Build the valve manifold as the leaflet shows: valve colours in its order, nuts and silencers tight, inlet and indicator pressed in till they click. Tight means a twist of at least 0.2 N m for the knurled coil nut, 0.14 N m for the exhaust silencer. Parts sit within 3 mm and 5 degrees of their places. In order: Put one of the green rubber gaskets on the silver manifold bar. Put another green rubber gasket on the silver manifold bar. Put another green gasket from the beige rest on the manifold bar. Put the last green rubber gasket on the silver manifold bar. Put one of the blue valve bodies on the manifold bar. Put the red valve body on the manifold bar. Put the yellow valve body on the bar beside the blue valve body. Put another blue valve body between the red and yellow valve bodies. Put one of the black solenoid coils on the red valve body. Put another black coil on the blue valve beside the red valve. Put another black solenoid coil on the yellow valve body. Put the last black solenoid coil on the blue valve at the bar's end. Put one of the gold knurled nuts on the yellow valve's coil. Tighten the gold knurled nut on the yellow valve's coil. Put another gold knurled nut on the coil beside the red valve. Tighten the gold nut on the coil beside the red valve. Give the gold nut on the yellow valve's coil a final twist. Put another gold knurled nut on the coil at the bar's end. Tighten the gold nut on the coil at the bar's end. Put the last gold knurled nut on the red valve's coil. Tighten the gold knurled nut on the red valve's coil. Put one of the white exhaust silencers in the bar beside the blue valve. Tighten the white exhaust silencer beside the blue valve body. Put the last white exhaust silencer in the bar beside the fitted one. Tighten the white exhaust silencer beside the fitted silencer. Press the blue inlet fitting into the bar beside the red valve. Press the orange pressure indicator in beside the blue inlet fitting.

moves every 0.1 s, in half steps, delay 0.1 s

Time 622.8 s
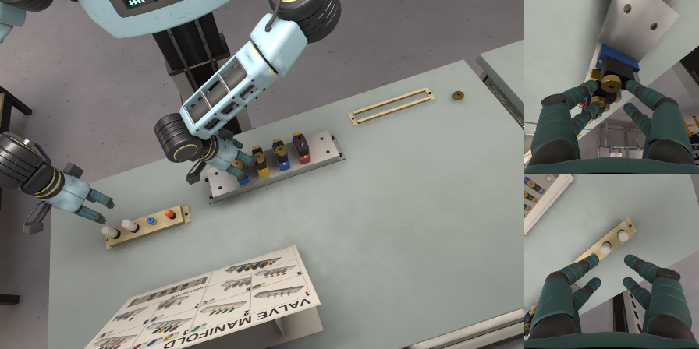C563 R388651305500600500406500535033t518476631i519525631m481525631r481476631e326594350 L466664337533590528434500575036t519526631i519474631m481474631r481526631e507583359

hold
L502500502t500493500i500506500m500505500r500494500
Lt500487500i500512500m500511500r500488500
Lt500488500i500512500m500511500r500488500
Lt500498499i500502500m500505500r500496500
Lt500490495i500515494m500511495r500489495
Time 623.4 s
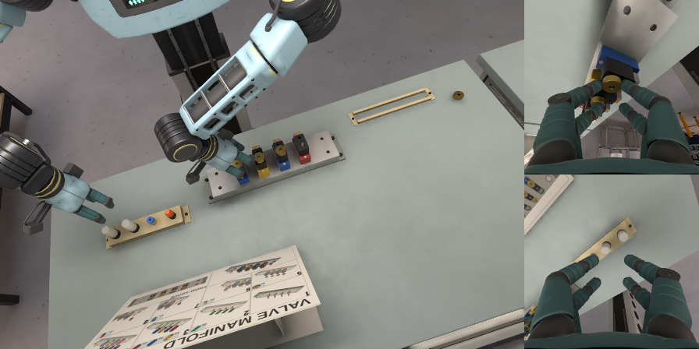C563 R388651305500600500406500535033t518476631i519525631m481525631r481476631e326594350 L466663337533590528434500576022t519518632i519480632m481482631r481517631e507582359

Lt500480490i500530484m500524487r500476486
Lt500473486i500538476m500531480r500468479
Lt500477488i500533480m500519488r500480487
Lt499475487i500536478m500520487r500480487
hold
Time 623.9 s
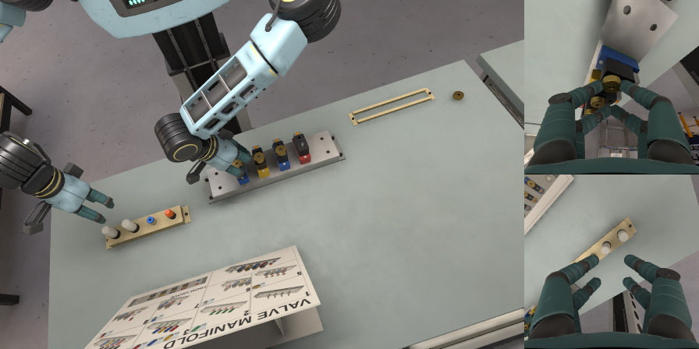C563 R388651305500600500406500535033t518476631i519525631m481525631r481476631e326594350 L466664337533590528434500575018t519517630i519482631m481495626r481505625e507583359

hold
L504498500500536500500t500475487
L506498496500572500500
L506498494500600498500
L506498492500600498500
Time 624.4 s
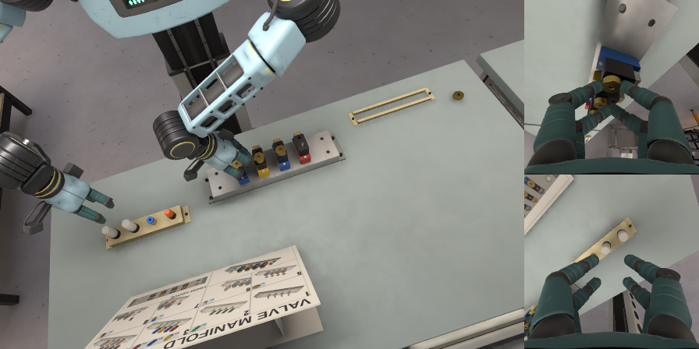C563 R388651305500600500406500535033t518476631i519525631m481525631r481476631e326594350 L466664337537590522448500585018t519517630i519482631m481495626r481505625e507582359

L504498494500572498500t500477489i500533480m500517489r500483489
L502498498500538500500t500481492i500528485m500512493r500488493
L502498500t500479490i500532482m500516490r500484490
Lt499476489i500535479m500519488r500481488
Lt499475487i500537477m500520486r500480486
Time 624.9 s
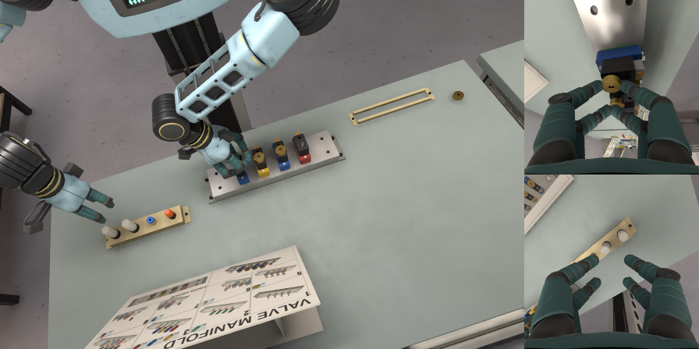C563 R388651305500600500406500535033t518476631i519525631m481525631r481476631e326594350 L467664335544590503492500600019t519517630i519482631m481494626r481505625e506578358

L502498500500508500500
L502498496500548500500t499475488m500520487
L500498492500588500500r500480487
L500498492500582500500
L500498496500550500500
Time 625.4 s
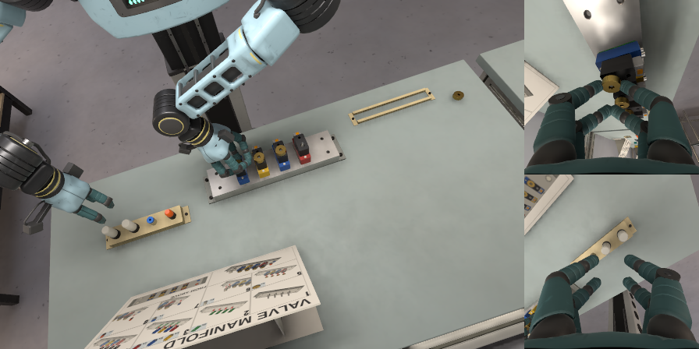C563 R388651305500600500406500535033t518476631i519525631m481525631r481476631e326594350 L467664334543590494515500599019t519517630i519482631m481495625r481505625e507576359

hold
hold
hold
L500498496500548500500
L498498492500590500500
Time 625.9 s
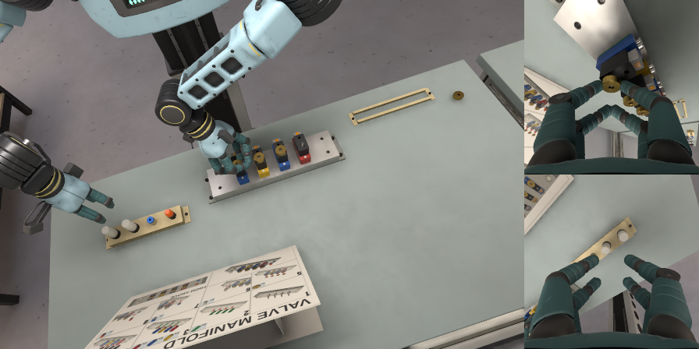C563 R388651305500600500406500535033t518476631i519525631m481525631r481476631e326594350 L467664334541590484536500593019t519517630i519482631m481495625r481505625e508574359

L496498492500586500500
L498498496500550500500
hold
hold
hold
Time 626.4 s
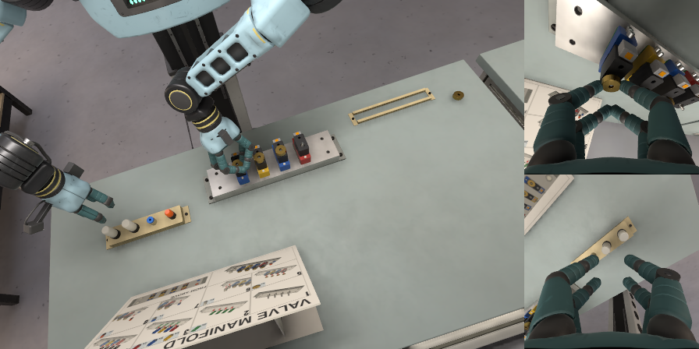C563 R388651305500600500406500535033t518476631i519525631m481525631r481476631e326594350 L466664332531590469572499570018t519517630i519482631m481495625r481505625e511570360

L500500502
hold
hold
hold
L500500502500500500500
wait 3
Lt499477490i500535478m500519488
L500498502500500502500t500489496i500519492m500510495r500490495
L500498500498498502500t500501500i500499500m500499500r500501500
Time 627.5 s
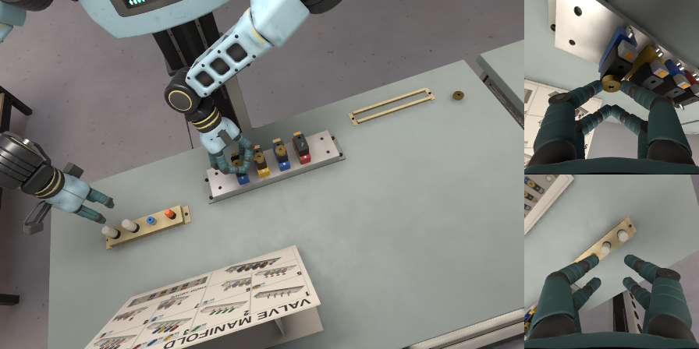C563 R388651305500600500406500535033t518476631i519525631m481525631r481476631e326594350 L466664332531590469572499570018t519517630i519482631m481495625r481505625e510570360

L500498500498496502500t500502500i500498500m500498500r500502500
Lt500504500i500496500m500496500r500504500
Lt499506500i500493500m500489502r500511502
Lt499507500i500494500m500486504r500514504
Lm500487504r500513504
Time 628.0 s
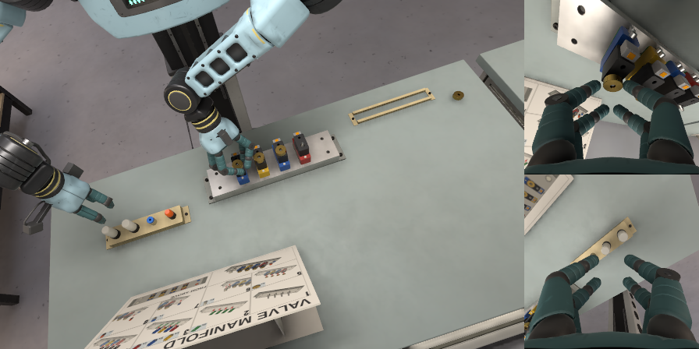C563 R388651305500600500406500535033t518476631i519525631m481525631r481476631e326594350 L466663332531590469570500571031t519524630i519477631m481487627r481513627e511570360

Lt500501501m500491503r500510503
Lm500494502
L502496504r500504501
L502482504
L504468504500496500500
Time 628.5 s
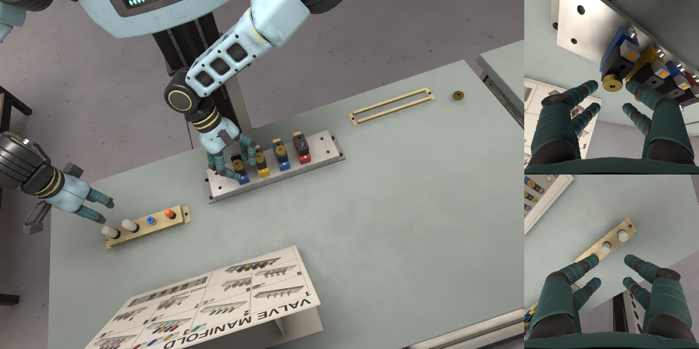C563 R388651305500600500406500535033t518476631i519525631m481525631r481476631e326594350 L466663332531590469570500571036t519526631i519474631m481475631r481525631e511570360

L518454507500478500500m500499500
L536450510500456500500
L565462515500424500500
L585480520500398500500
L601494524500380500500
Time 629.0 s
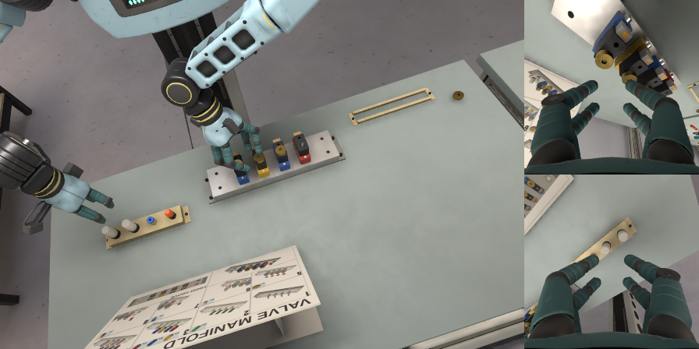C563 R388651305500600500406500535033t518476631i519525631m481525631r481476631e326594350 L473655334538590479547501588036t519526631i519474631m481474631r481525631e515566362

L607500523500374500500
L611500525500372500500
L611502525500372500500
L613500527502372500500
L613502527502372500500
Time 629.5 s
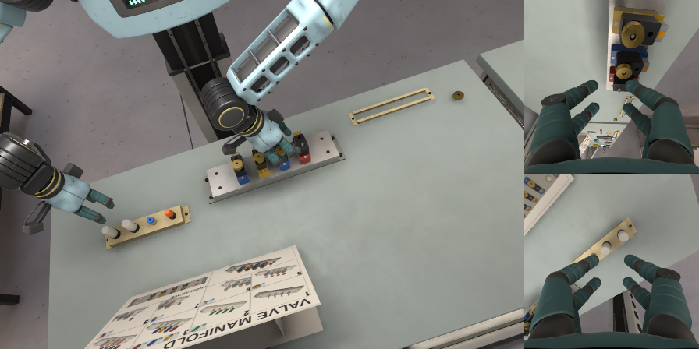C563 R388651305500600500406500535033t518476631i519525631m481525631r481476631e326593350 L495655339539590518458501591036t519526631i519474631m481474631r481525631e528569368

L613502527502372500500
L613502527500372500500e569508569
L613500527500374500500
L613500529500374500500
L613500531500374500500
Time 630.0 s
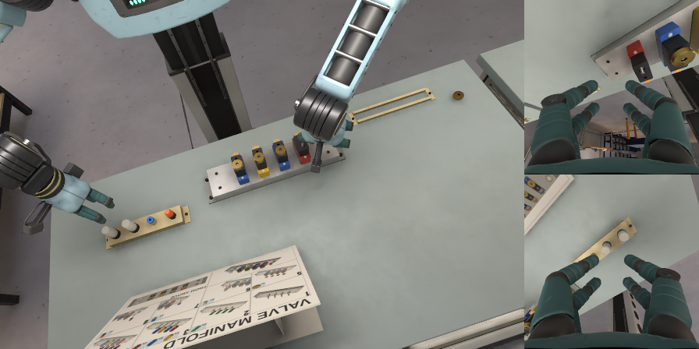C563 R388651305500600500406500535033t518476631i519525631m481525631r481476631e326593350 L519655345507590542402499518036t519526631i519474631m481474631r481525631e544572382

L613502531500374500500
L611502531500376500500
L607502531502380500500
L587500528502400500500e525504571
L565500521502424500500e516500551
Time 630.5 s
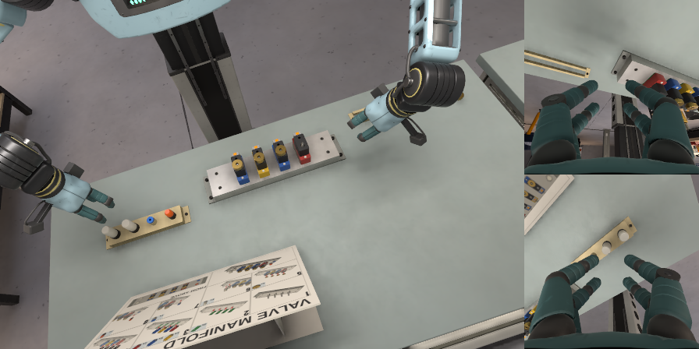C563 R388651305500600500406500535033t518476631i519525631m481525631r481476631e326593350 L542656350470590531427499432036t519526631i519474631m481474631r481525631e556575402

L537498512500458498500
L516500505500480498500
L502498502
hold
hold
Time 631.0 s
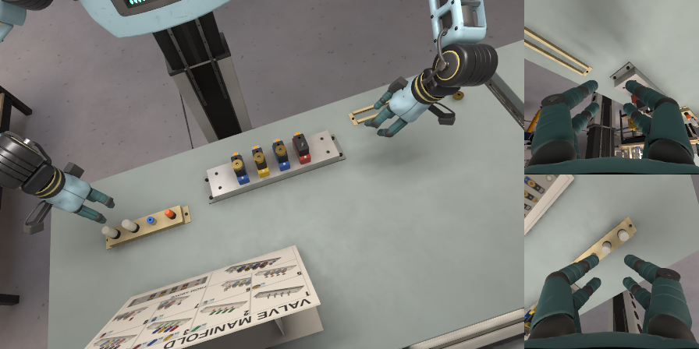C563 R388651305500600500406500535033t518476631i519525631m481525631r481476631e326593350 L548656352463590523447500415036t519526631i519474631m481474631r481525631e558575409

hold
hold
L498498502
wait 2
B499503500
L498498502 B495513500
B490526500
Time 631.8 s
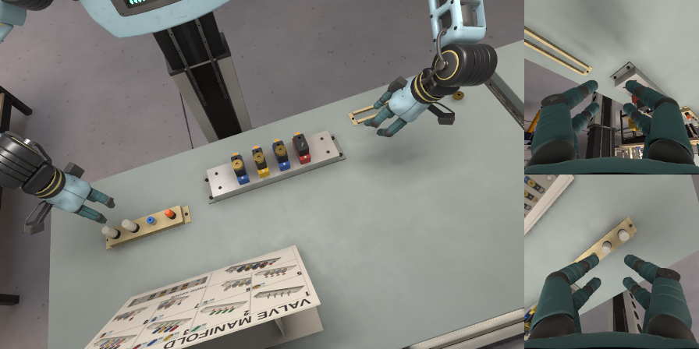C563 R388651305500600500406500535033t518476631i519525631m481525631r481476631e326593350 L548655352463590523447500415036t519526631i519474631m481474631r481525631e558575410

B485539500
B481549500
B478556499
B478558499
B479555500
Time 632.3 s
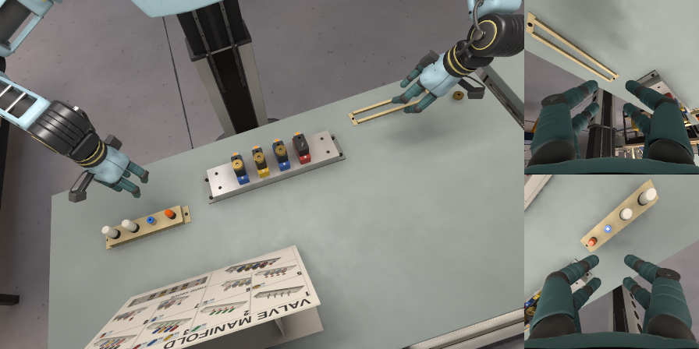C563 R408650321500600500407500535033t518476631i519525631m481525631r481476631e343593364 L568655368463590523447500415036t519526631i519474631m481474631r481525631e575575423

L494498496 B481549500
B484540500
B489528500
B495513500
hold
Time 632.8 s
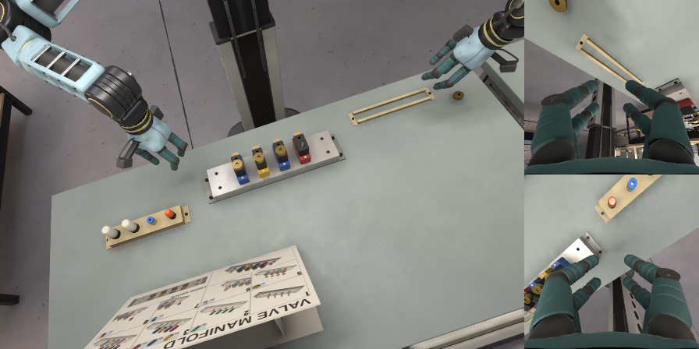C563 R426650335500600500407500536033t518476631i519525631m481525631r481476631e363593379 L586656382463590523447499415036t519526631i519474631m481474631r481525631e595575438

hold
hold
hold
hold
hold
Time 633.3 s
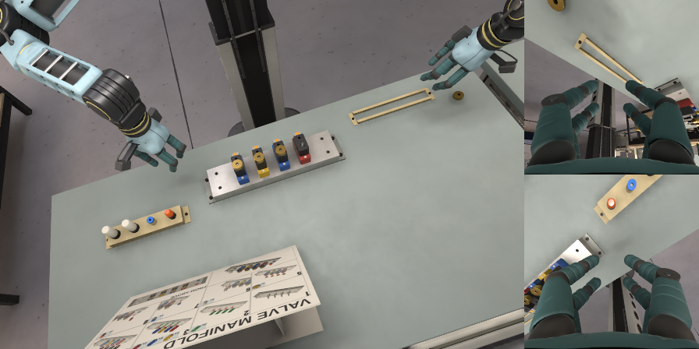C563 R425651334500600500407500536033t518476631i519525631m481525631r481476631e363593380 L585655381463590523447500415036t519526631i519474631m481474631r481525631e595575438

hold
hold
L512514503500482500500t500503500i500497500m500497500r500504500
L532532509500458500500
L563560517500424500500r500503500
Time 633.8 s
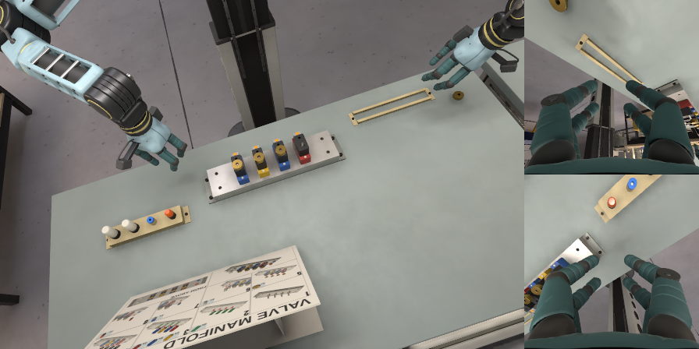C563 R425651334500600500407500536033t518476631i519525631m481525631r481476631e364593380 L586657381462590521451500413038t519527631i519473631m481473631r481527631e595575439

L583582522500396500500
L597596528500380500500
L599598528500376498500
L585582524500394498500
L565562517498418496500
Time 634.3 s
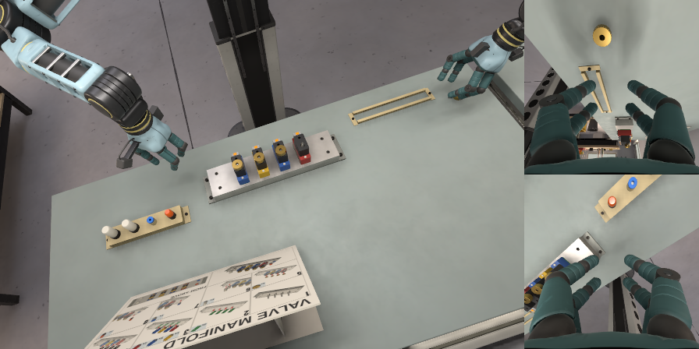C563 R426651334500600500407500536033t518476631i519525631m481525631r481476631e364593380 L604675384457590490525501403041t519529631i519471631m481471631r481529631e596582445

L536536510498450498500
L516516505
hold
hold
L498498502500500498500
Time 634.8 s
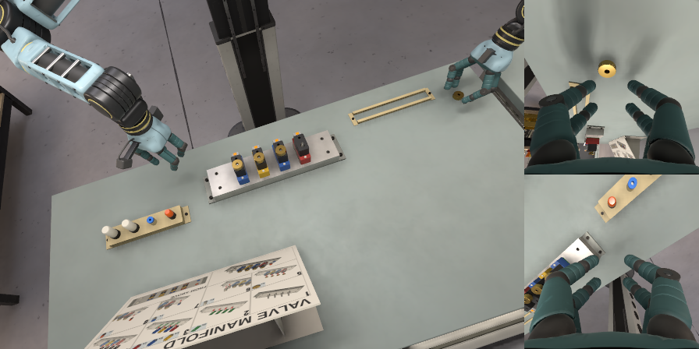C563 R425651334500600500407500536033t518476631i519525631m481525631r481476631e364593380 L611681386462590478552500414041t519529631i519471631m481471631r481529631e596585448

hold
hold
L498504510
L499510516
L499522516
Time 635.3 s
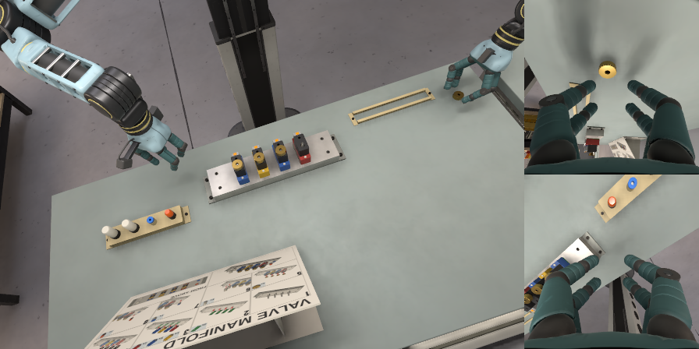C563 R425651334500600500407500536033t518476631i519525631m481525631r481476631e364593380 L611681386463590478552500414041t519529631i519471631m481471631r481529631e596585449

L498530510
L498530504
L498522502
hold
hold
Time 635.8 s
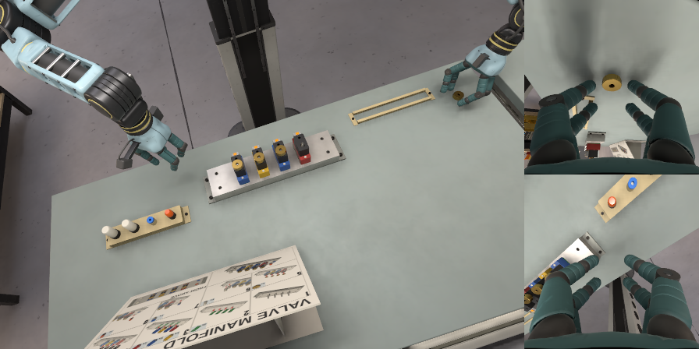C563 R426651334500600500407500536033t518476631i519525631m481525631r481476631e364593380 L611687388463590478552500414041t519529631i519471631m481471631r481529631e596587447

hold
Lt500493500i500506500m500506500r500494500
Lt500487500i500512500m500512500r500488500
Lt500487500i500512500m500512500r500488500
Lt500494500i500511500m500511500r500489500
Lt500499499i500499500m500505500r500495500
